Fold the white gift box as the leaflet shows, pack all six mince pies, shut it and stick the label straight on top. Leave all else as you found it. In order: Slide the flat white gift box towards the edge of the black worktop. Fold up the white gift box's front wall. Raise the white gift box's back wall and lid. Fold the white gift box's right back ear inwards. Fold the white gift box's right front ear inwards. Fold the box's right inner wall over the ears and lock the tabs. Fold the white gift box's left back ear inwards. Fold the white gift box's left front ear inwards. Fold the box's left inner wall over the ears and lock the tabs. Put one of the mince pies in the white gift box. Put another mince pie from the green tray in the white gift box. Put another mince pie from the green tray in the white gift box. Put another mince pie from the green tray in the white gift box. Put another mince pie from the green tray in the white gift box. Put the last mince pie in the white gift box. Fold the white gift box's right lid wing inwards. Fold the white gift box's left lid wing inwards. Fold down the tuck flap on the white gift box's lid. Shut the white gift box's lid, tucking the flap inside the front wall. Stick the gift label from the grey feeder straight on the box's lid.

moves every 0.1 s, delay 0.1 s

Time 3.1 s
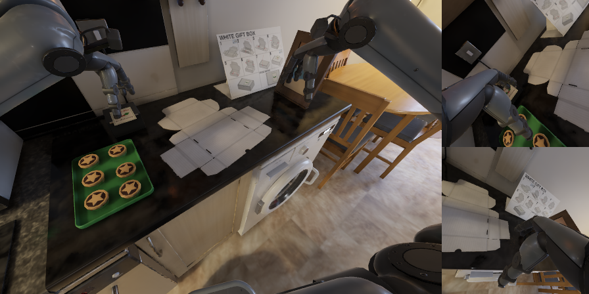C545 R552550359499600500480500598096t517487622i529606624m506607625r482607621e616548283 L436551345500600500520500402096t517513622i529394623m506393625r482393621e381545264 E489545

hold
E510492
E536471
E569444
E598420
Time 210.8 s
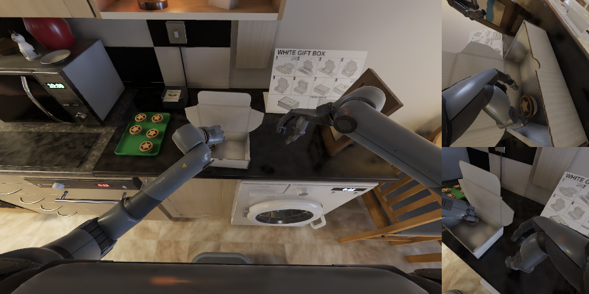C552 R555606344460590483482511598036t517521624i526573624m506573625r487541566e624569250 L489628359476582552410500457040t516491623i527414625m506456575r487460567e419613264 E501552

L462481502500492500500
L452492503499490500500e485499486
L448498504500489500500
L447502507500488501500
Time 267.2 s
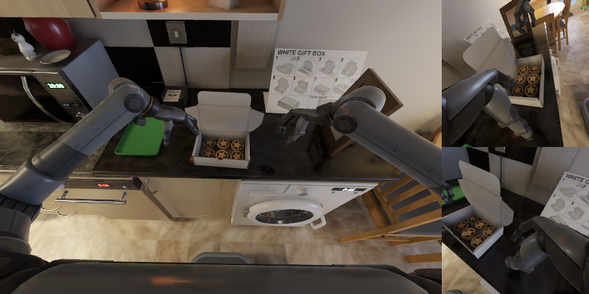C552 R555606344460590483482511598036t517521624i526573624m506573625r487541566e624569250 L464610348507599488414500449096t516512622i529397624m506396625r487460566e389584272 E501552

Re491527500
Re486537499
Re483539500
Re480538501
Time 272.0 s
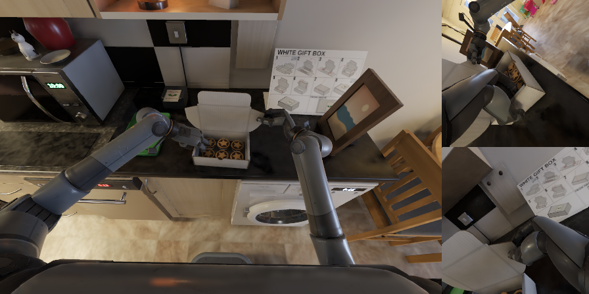C552 R538607369412527538540499592003t517535624i524556625m506553626r487541566e570621241 L474633352508595530401505509033t517478624i526428625m506429624r487459567e395592271 E501552

Rt501514496i500496498m500492497r500500499 Lt500497500i500503500m500502500
Rt503526490i499491495m500487493r500500497 Lt500495500i500505500m500504500
Rt505533485i499488494m500483490 Lt500495500i499505500
Rt505531485i499488494r500500497 Lt500495500i499505500m500504500
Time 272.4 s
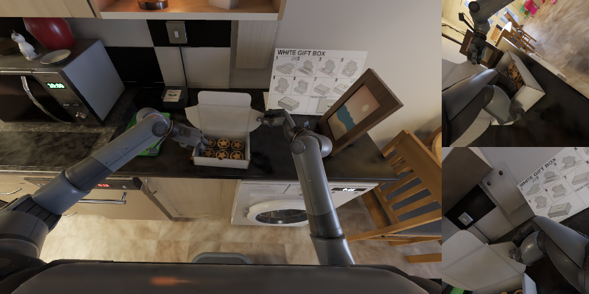C552 R537607369412527538540499592000t516538623i524552624m506553625r487541565e570621241 L474633352508595530401505509029t517476624i526431625m506430624r487459567e395592271 E501552

Rr500500497 Lt500496500i499505500m500504500
Rt505529486i499487494 Lt500496500i499506500m500504500
Rr500500497 Lt500496500i499506500m500504500
Lt500496500i499506500m500504501
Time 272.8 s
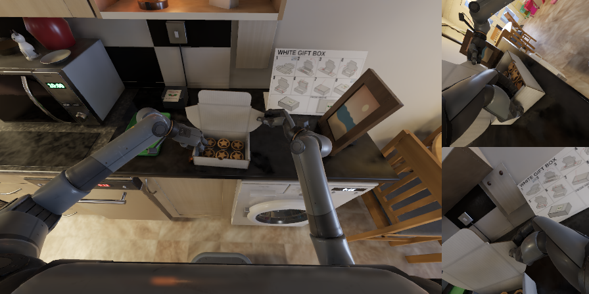C552 R537607369412528538540499592000t516539623i524552623m506553625r487541561e570621241 L474633352508595530401505509017t517470624i525437625m506435624r487459567e395592271 E501552

Rm500482490r500501497 Lt500496500i499506500m500504501
Lt500496500i499506500m500505500
Lt500495500i500501499m500506499
Rr500501499 Lt500500499m500506500
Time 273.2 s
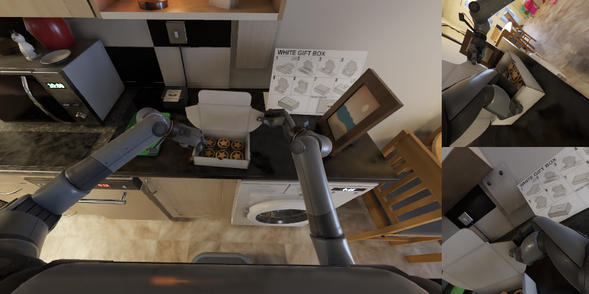C552 R537607369412528538540499592000t516539623i524552623m506553625r487542558e570621241 L474633352508595530401505509008t517466624i524443626m506441625r487459567e395592271 E501552

Lt501494498i499507498m500502499
Lt502482493i499513496m500507495r500500498
Lt504471488i498518494m500512493r500500497
Lt504468485i498519492m500514492
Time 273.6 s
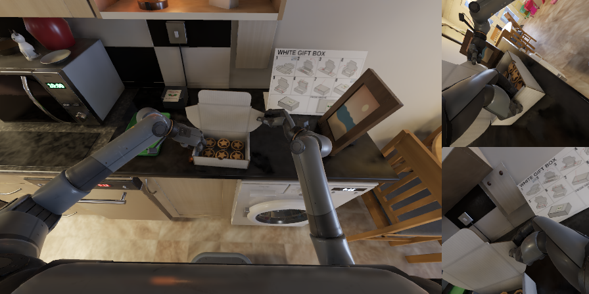C552 R537607369412528538540499592000t516539623i524552623m506552625r486543557e570621241 L474633352508595530401505509005t517465623i524444625m506443624r487459566e395592271 E501552

Lr500500497
Lt505469486r500500497
Lr500500497
Lr500500497
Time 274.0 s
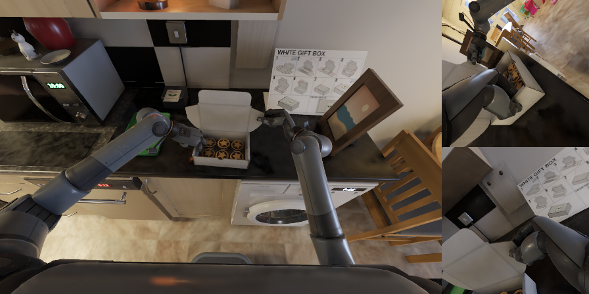C552 R537607369412528538540499592000t516539623i524552623m506552625r486543557e570621241 L474633352508595530401505508003t516464623i524445625m506444624r487459562e395592271 E501552

hold
Lr500499497
hold
hold
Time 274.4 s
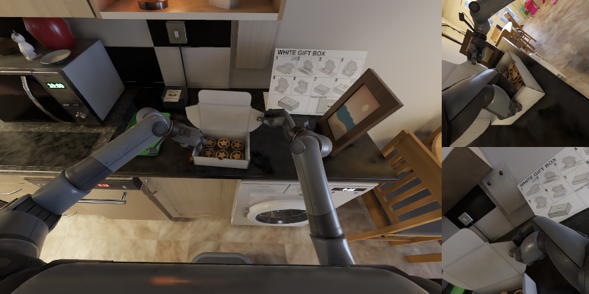C552 R537607369412528538540499592000t516539623i524552623m506552625r486543557e570621241 L474633352508595530401505508003t516464623i524445625m506444624r487459558e395592271 E501552

L500501500r500499498
L500504500
L500507499
L500509499
L500511500
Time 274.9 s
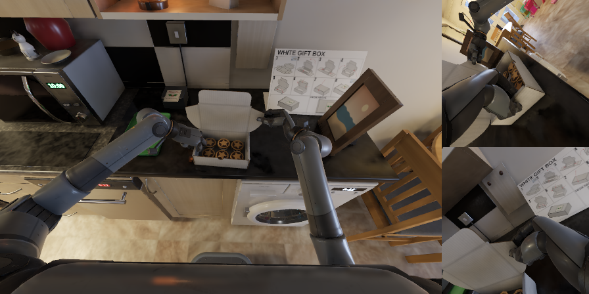C552 R537607369412528538540499592000t516539623i524552623m506552625r486543557e570621241 L474633352508595531401506508003t516464623i524445625m506444624r486458556e395593271 E501552

L499512500
hold
hold
L499512500
Re519495499 L499513500
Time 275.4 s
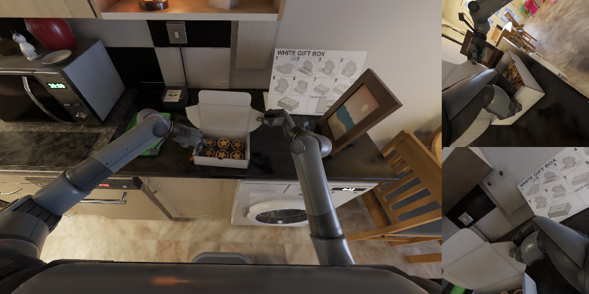C552 R537607369412528538540499592000t516539623i524552623m506552625r486543557e570621242 L474633353508595531401506508003t516464623i524445625m506444624r486458556e395593271 E501552

R501499502e536490499
R501500502e540487500
R501500503e538485502 L499514500
Re536483503
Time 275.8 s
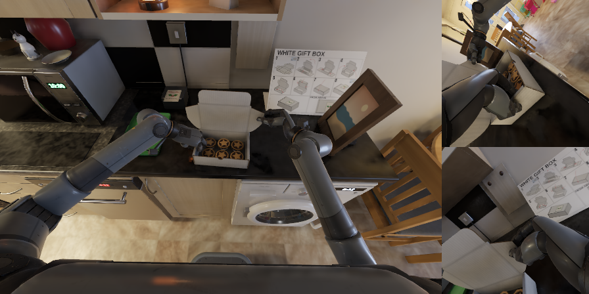C552 R537607369412528538540499592000t516539623i524552623m506552625r486543557e582618242 L474633353508595532401506508003t516464623i524445625m506444624r486458556e395593271 E501552

Rt506529486m500482489e532482504
Re528482504
Re525483505
Re522483505
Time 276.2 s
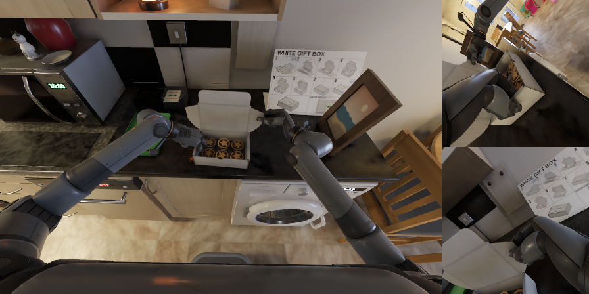C552 R538607369412528538540499592000t517539623i524552623m506552625r486543557e596610243 L474633353508594532401506508003t516464623i524445625m506444624r486458556e395593271 E501552

Re519484505
R501500503e516485505
Re514486505
Re513487505
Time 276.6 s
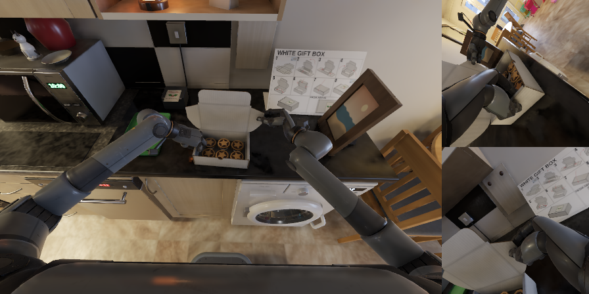C552 R537607369412528538540499592000t517539623i524552623m506552625r486543557e604604246 L474633353508594532401506508003t516464623i524445625m506444624r486458556e395593271 E501552

R501500502500500501500e512488505
R501500502500501501500e509490504
R499501499499507500500e494507494
R497501494498514500500
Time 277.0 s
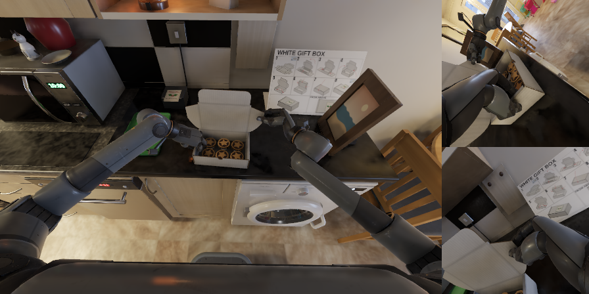C552 R537607369412528540541499591000t517539623i524552623m506552625r486543557e608598248 L474633353508595532401506508003t516464623i524445625m506444624r486458556e395593271 E501552

R495501491498518501500
R494501491499519501500
R493502492499520500500
R491503493499520500500e444527482
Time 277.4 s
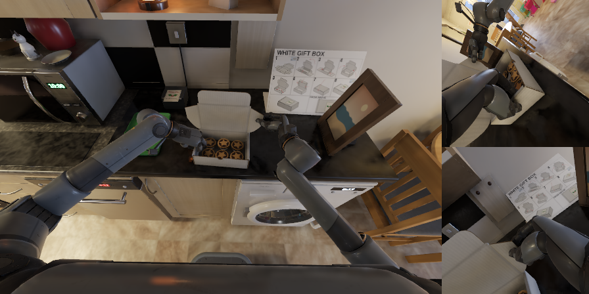C552 R536607366423528558560500580000t517539623i524552623m506553625r486543557e594612239 L474633353508594532401506508003t516464623i524445625m506444624r486458556e395593271 E501552

R490502493499520500500e445521485
R489503494499520500500e451515490
R486503495499519501500e466508499
R485503497499519501500t506525489i499490495m500484490e480504508
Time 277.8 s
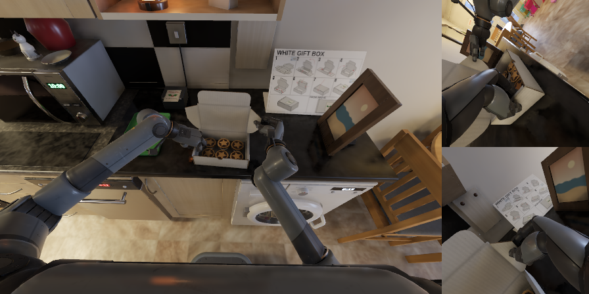C552 R534607362447528580583500555000t517539623i524552623m506552625r486543557e571621233 L474633353508594532401506508003t515464623i524445625m506444624r486458556e395593271 E501552

R488503499499515500500t502511496i500496498m500493496e487502512
R491502501500511500500t499500500i500501500m500501500e491502511
R494502502t499499500i500501500m500502501e495501507
R496502503499502500500t500498500i500501500e497500503
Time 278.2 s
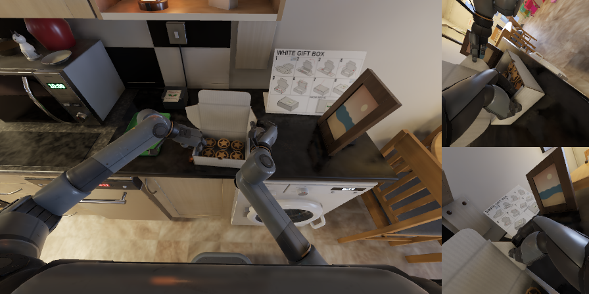C552 R530606361464528589593500537000t517538623i524554624m506554625r486543557e565622236 L474633353508594532401506508003t515464623i524445625m506444624r486458556e395593271 E501552

R498503503t500498500i500501500m500502500e499500501
hold
R499502502499496500500t500493500i501507500m500509499r500499503
R501501502498491500500t500488500i501513500m500515499r500499505
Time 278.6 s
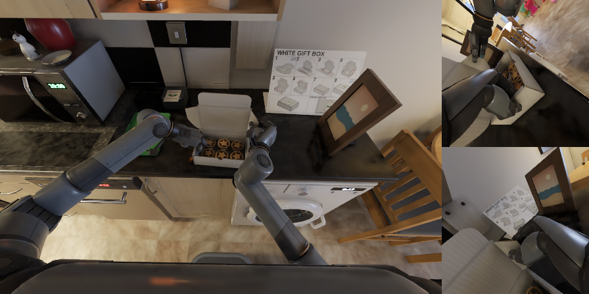C552 R530607361465528589593500537005t516535623i524557624m506558626r486542557e565622237 L474633353508594532401506508003t515464623i524445625m506444624r486458556e395593271 E501552

R503501502497487499500i502517499m500516497r500499505
R505500502497483498500i501514500m500512497r500499505
R506500503497481498500i500504501m500504499r500499505e540489500
R506499503497481498500t500496500i500500501m500500501e544484504
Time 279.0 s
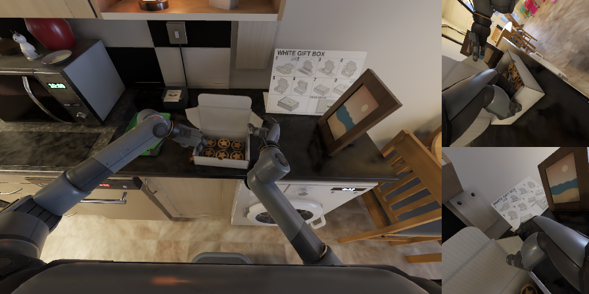C552 R531607360447532578583500556034t516524623i526575624m506575623r487541564e574621235 L474633353508594532401506508003t515464623i524445625m506444624r486458556e395593271 E501552

R507499504496482497500t500493500i500501500m500501501e547479508
R509499504495482495500i500502500m500501501
R511499505495482494500i500502500
R511499506494483493500
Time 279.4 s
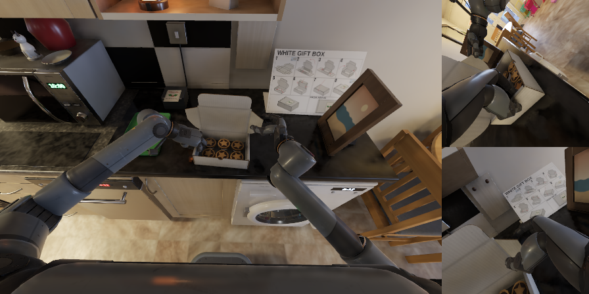C552 R534606360429539559564500577041t516518623i526575624m506576624r487540566e594612238 L474633353508594532401506508003t515464623i524445625m506444624r486458556e395593271 E501552

R511500507494483493500
R510499507495483493500i500501500m500501500
R510500509495484492500
R510500511495484490500i500501500
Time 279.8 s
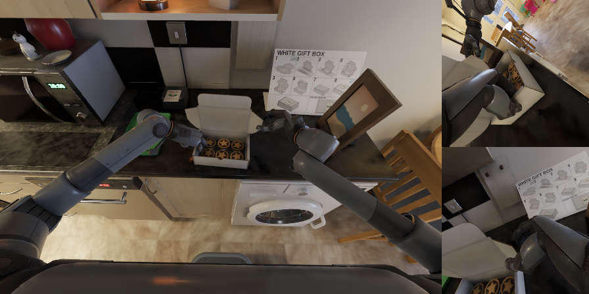C552 R538606361422551536542500591042t516517623i526576624m506577624r487540566e613593246 L474633353508594532401506508003t515464623i524445625m506444624r486458556e395593271 E501552

R510499513495484489500
R509500514496485489500
R509500515497486489500
R508500516497486488500
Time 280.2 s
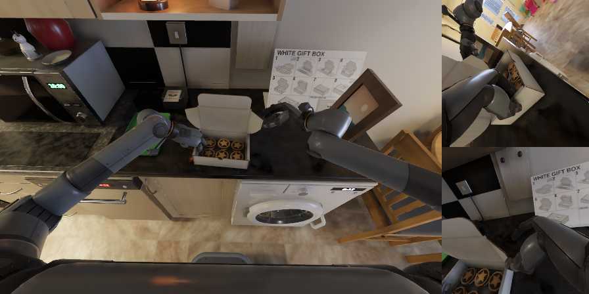C552 R542606365425565515520500598043t516517623i526577624m506577624r487540566e623568258 L474633353508594532401506508003t515464623i524445625m506444624r486458556e395593271 E501552

R507499520497487486500
R504499523498488485500e490478529
R496499524499488485500e487491529
R489500523499488485500e484497531
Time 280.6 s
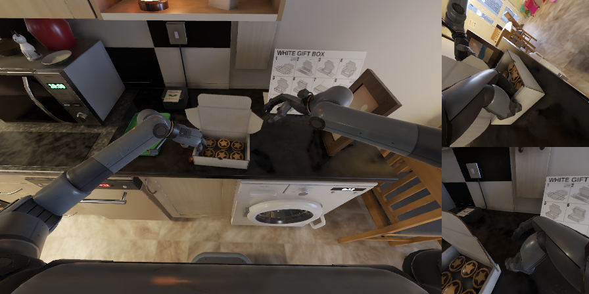C552 R545606373439579500501500600043t516517623i526577624m506577624r487540566e621553270 L474634353508594532401506508003t515464623i524445625m506444624r486458556e395593271 E501552

R486501517500490487500
R487500512501493491500
R492500507500497495500
R497501504
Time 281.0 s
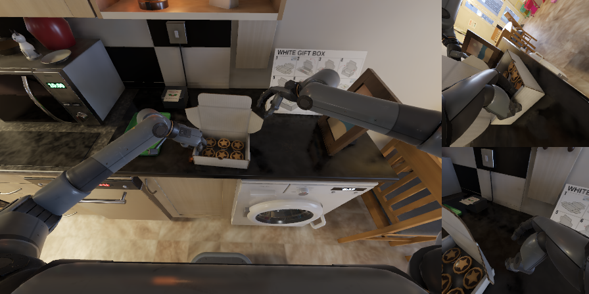C552 R540606378453588493487501599043t516517623i526577624m506577624r487540566e615552280 L474633353508594532401506508003t515464623i524445625m506444624r486458556e395593271 E501552

hold
hold
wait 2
R500503503
R500504505
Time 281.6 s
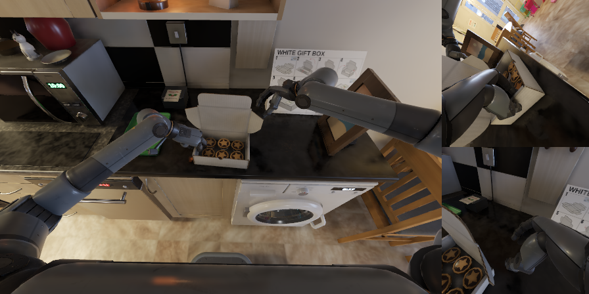C552 R540605378453588493487501599043t516517623i526577624m506577624r487540566e614552281 L474633353508594532401506508003t515464623i524445625m506444624r486458556e395593271 E501552

hold
R499502504
hold
hold
R499502500501500500500
